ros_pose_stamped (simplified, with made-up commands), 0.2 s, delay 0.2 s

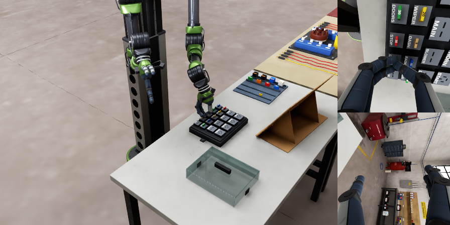R 503 -469 1259, 85 -49 -17, 15 -8 99, 126, tips 0 -75 146, 12 74 147, -12 74 147. L 459 -98 904, -10 -1 -100, 99 9 -10, 0, tips 0 6 144, 12 -3 143, -12 -3 143. Base. Camera 1425 -1189 1966, -61 54 -58, 68 73 -4
right_pose: {position: {x: 0.5027, y: -0.4692, z: 1.2588}, orientation: {x: 0.662, y: 0.383, z: 0.322, w: 0.558}}
right_gripper: {position: 0.1261}
right_thumb: {thumb_x: 0.0000, thumb_y: -0.0749, thumb_z: 0.1456}
right_index: {index_x: 0.0115, index_y: 0.0737, index_z: 0.1467}
right_middle: {middle_x: -0.0115, middle_y: 0.0737, middle_z: 0.1467}
left_pose: {position: {x: 0.4594, y: -0.0979, z: 0.9037}, orientation: {x: -0.673, y: -0.738, z: 0.036, w: 0.032}}
left_gripper: {position: 0.0000}
left_thumb: {thumb_x: 0.0000, thumb_y: 0.0065, thumb_z: 0.1442}
left_index: {index_x: 0.0115, index_y: -0.0032, index_z: 0.1431}
left_middle: {middle_x: -0.0115, middle_y: -0.0034, middle_z: 0.1430}
base: {forward: 0.0000, left: 0.0000, turn_left: 0.000}

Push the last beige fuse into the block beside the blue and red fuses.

right_pose: {position: {x: 0.5032, y: -0.4693, z: 1.2584}, orientation: {x: 0.663, y: 0.383, z: 0.321, w: 0.558}}
right_thumb: {thumb_x: 0.0000, thumb_y: -0.0748, thumb_z: 0.1456}
right_index: {index_x: 0.0115, index_y: 0.0736, index_z: 0.1468}
right_middle: {middle_x: -0.0115, middle_y: 0.0736, middle_z: 0.1468}
left_pose: {position: {x: 0.4578, y: -0.0969, z: 0.8917}, orientation: {x: -0.673, y: -0.738, z: 0.037, w: 0.033}}
left_thumb: {thumb_x: 0.0000, thumb_y: -0.0007, thumb_z: 0.1415}
left_index: {index_x: 0.0115, index_y: -0.0010, index_z: 0.1420}
left_middle: {middle_x: -0.0115, middle_y: -0.0004, middle_z: 0.1430}
